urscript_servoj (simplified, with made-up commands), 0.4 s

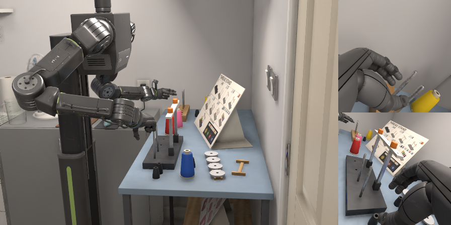R joints -49 46 27 121 111 -65 -62, 247 -274 1034, -10 45 -89, 57 76 32, 40, tips 13 13 105, 20 65 106, 5 66 105, -8 34 55, -18 33 50. L joints -28 4 52 93 -31 1 137, 247 622 986, 94 24 -22, 25 -97 0, 25, tips 12 -21 105, 20 -58 105, 5 -58 105, -8 -33 55, -18 -32 50. Torso joints 914. Base. Camera 522 -1547 1449, -14 96 -25, 99 13 -3
right: servoj([-0.8504, 0.8052, 0.4642, 2.1111, 1.9287, -1.1329, -1.0903])
right: rq_move(129)
right: set_thumb([0.013, 0.013, 0.105])
right: set_index([0.020, 0.065, 0.106])
right: set_middle([0.005, 0.066, 0.105])
right: set_ring([-0.008, 0.034, 0.055])
right: set_little([-0.018, 0.033, 0.050])
left: servoj([-0.4858, 0.0658, 0.9120, 1.6258, -0.5425, 0.0180, 2.3995])
left: rq_move(177)
left: set_thumb([0.012, -0.021, 0.105])
left: set_index([0.020, -0.058, 0.105])
left: set_middle([0.005, -0.058, 0.105])
left: set_ring([-0.008, -0.033, 0.055])
left: set_little([-0.018, -0.032, 0.050])
set_torso([0.914])
set_base([0.000, 0.000, 0.0000])

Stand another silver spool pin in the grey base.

right: rq_move(128)
right: set_ring([-0.008, 0.034, 0.054])
right: set_little([-0.018, 0.032, 0.050])
left: servoj([-0.4051, 0.0973, 0.8970, 1.5491, -0.5590, 0.0093, 2.3665])
left: set_thumb([0.012, -0.020, 0.105])
left: set_index([0.020, -0.058, 0.106])
left: set_little([-0.018, -0.032, 0.049])
